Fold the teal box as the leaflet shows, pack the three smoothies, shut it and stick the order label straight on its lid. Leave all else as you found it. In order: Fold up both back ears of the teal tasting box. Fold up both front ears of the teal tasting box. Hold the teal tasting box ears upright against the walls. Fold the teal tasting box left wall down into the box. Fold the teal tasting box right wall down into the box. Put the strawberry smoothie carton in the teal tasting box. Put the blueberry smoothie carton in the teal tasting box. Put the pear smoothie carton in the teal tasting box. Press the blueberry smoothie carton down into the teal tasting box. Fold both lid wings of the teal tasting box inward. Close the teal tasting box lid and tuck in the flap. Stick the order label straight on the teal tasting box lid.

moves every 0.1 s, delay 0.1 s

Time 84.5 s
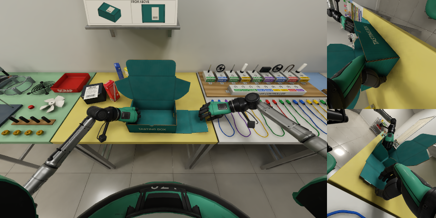C550 R556626339472595517404472500030t515524625i521569626m504569625r487570622l473573609e612571255 L454630343489578561401486500007t515464624i521442625m503442626r488442622l473440609e402593240 E500548

hold
hold
R500502500
R498506500
R497509500
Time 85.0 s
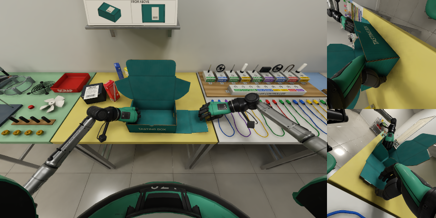C550 R555627339473595518404472500031t515524625i521569626m504569625r487570622l473573609e611571256 L454630343489578561401486500007t515464624i521442625m503442626r488442622l473440609e402593240 E500548

R497508500
R497506500
R496505500
R494504500
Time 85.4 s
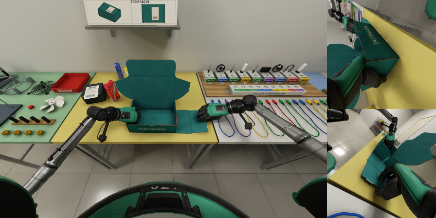C550 R554629339473595518404472500030t515524625i521569626m504569625r487570622l473573609e611573256 L454630343489578561401486500007t515464624i521442625m503442626r488442622l473440609e402593240 E500548

R492503501
R491502501t501500500
R490502500
R491502500 Li499502500
